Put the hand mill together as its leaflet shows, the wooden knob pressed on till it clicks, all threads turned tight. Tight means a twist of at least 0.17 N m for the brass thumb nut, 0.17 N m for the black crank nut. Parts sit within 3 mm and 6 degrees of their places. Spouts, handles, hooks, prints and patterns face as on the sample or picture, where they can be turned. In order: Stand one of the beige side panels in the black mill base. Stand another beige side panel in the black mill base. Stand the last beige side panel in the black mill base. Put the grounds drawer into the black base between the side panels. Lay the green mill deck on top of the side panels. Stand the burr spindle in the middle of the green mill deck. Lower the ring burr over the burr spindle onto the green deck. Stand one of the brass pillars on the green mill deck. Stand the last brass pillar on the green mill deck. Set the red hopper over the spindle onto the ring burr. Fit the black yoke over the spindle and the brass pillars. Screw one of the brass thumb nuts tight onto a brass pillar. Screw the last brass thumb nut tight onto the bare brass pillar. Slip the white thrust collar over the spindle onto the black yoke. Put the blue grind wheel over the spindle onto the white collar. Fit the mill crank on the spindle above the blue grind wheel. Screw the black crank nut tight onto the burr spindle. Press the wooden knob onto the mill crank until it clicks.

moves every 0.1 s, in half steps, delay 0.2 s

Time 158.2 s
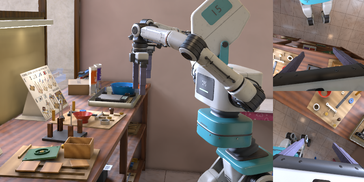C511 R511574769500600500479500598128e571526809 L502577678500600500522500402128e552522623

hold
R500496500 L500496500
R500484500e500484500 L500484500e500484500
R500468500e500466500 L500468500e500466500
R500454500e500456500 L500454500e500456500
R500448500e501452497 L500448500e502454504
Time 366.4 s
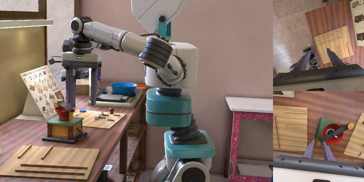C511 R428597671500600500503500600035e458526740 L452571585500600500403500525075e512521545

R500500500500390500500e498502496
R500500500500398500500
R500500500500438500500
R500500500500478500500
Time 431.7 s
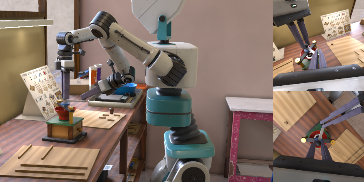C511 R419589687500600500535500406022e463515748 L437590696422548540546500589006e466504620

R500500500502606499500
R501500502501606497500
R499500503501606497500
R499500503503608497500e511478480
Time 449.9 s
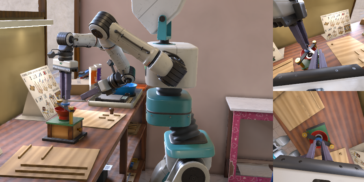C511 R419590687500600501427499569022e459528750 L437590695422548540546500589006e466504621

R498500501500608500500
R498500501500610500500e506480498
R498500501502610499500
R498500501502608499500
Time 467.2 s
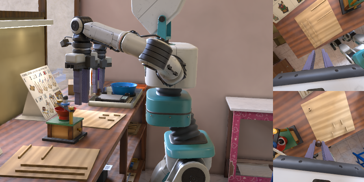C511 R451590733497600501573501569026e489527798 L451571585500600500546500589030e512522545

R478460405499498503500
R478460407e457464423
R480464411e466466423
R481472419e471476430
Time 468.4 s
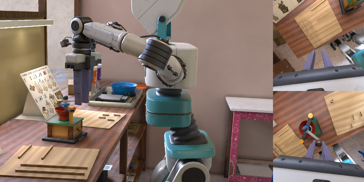C511 R441582693495600500571503570026e467516764 L451572585500600500546500589030e512523545

R501500502
R501504502
R500508500
R500512500
R500512500499500503500
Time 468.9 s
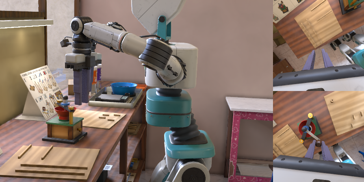C511 R441582693495600500571503570026e467516764 L451571585500600500546500589030e512523545

R501512502
R501510502
R498510501
R498510501
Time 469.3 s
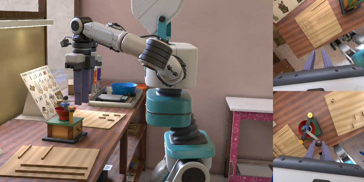C511 R441585693494600500571504570026e467517765 L451571585500600500546500589030e512523545

R500512500
R500512500
R500510500
R500508500
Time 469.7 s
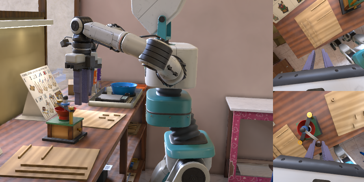C511 R441587693494600500571504570026e466518765 L451572585500600500546500589030e512523545

R500506500
hold
hold
R500506500499500503500
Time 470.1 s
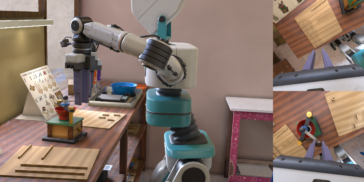C511 R441589693494600500571505570026e466519765 L451571585500600500546500589030e512523545

R500510500
R500512500499500503500
R500516500500500504500
R500518500
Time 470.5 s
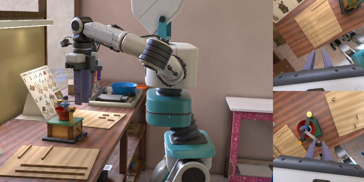C511 R441589693492600499571506570026e466519766 L452571585500600500546500589030e512523545

R500520500499500503500
hold
hold
hold
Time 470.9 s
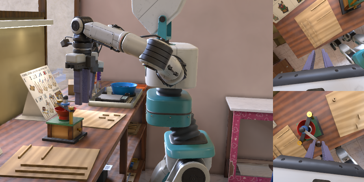C511 R441590693489599498571509570026e467519767 L452571585500600500546500589030e512523545

R498510501501498497500
R498504501501498493500
R498498501501500493500
R498496501501500493500
R500494500
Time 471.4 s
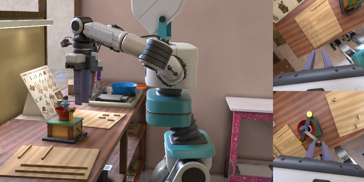C511 R441590693492600499571507570026e466520766 L452572585500600500546500589030e512523545

R500494500
hold
hold
R498498505501494502500
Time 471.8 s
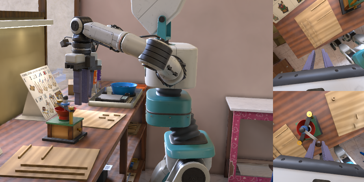C511 R441589693495600499571504570026e466520765 L451572585500600500546500589030e512523545

R496500512501486502500
R493502518498476501500
R490502524500468500500
R487500527501464502500
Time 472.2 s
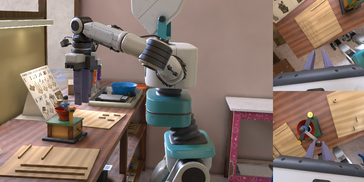C511 R441589694494600499565504575026e466520766 L451571585500600500546500589030e512522545

R487500525501464502500e509504522
R484500524501466502500
R483500522500466500500
R481500521500464500500
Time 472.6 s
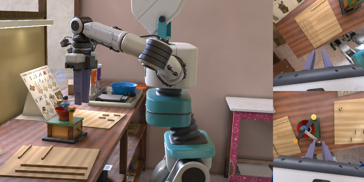C511 R438589700495600498543504590026e468522771 L451571585500600500546500589030e512522545

R481500521501464502500
R478500520499464503500
R477500518498466501500
R476500516500466500500
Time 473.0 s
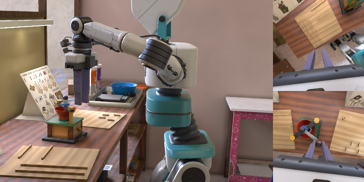C511 R434589705495600497517504598026e469524775 L451572585500600500546500589030e512522545

R476500515501464502500
R475500513499464503500
R476502510499468503500
R479502507500474500500
